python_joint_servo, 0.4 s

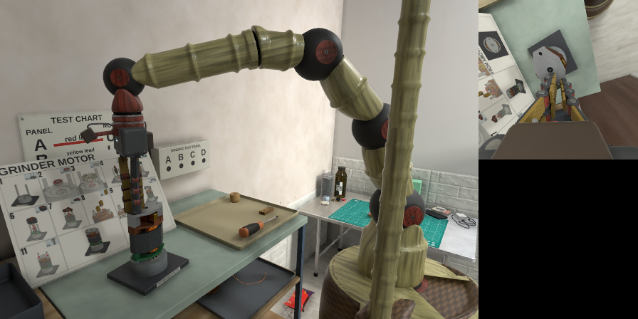R joints -56 20 15 68 0 77 154, 392 545 190, 0 0 -100, -99 12 0, 8. Torso joints 68. Camera -244 781 440, 74 -64 -22, -65 -76 0
arm.servo_j([-0.985, 0.343, 0.255, 1.194, -0.001, 1.345, 2.681])
arm.gripper.move(0.008)
torso.move(0.068)

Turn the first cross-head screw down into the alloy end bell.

arm.servo_j([-0.989, 0.337, 0.258, 1.200, -0.003, 1.341, 2.907])
arm.gripper.move(0.023)
